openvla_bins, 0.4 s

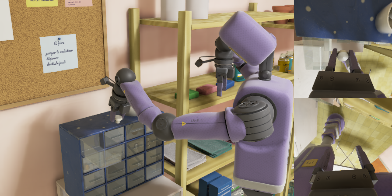R 284 -29 1232, 1 95 31, 41 -29 87, 68. L -107 67 1164, -21 74 63, 80 -24 54, 29. Camera 779, -1 -95 -31

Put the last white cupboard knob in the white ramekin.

128 128 128 128 128 128 255 148 89 190 150 119 151 75
